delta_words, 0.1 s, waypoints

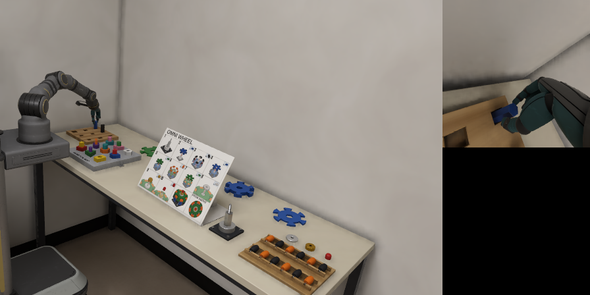R -694 733 2276, 0 100 -1, 19 1 98, 17, tips 13 19 104, 13 60 105, 5 36 62. Base. Camera 1597, 4 33 94, 99 -13 0

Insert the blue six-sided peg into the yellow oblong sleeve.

R down 3 tipaway 0 close 2t500499500i500501500m500500501 B500501500
